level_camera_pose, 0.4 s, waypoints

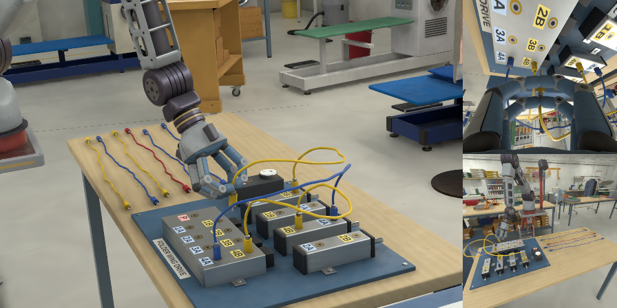R -40 519 1321, 43 82 -38, 72 -6 69, 0, tips 18 -4 130, 18 4 131, -18 8 130, -18 -7 130. Base. Camera 661, -2 31 95, 100 7 0
R490630580543582462572494569000t500500500i500500500m500500500r500500500 B500500500

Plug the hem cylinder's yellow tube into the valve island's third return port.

R489642584554569451569497572000t500524478i500465463m500466467r500534467
